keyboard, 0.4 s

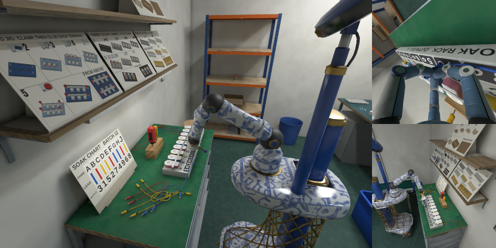R 54 770 1207, 3 70 72, -90 34 -29, 1, tips 0 -10 132, 6 3 129, -8 6 133. Base. Camera 837, 0 43 90, 100 0 0

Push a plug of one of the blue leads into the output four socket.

> r4 s1 x1
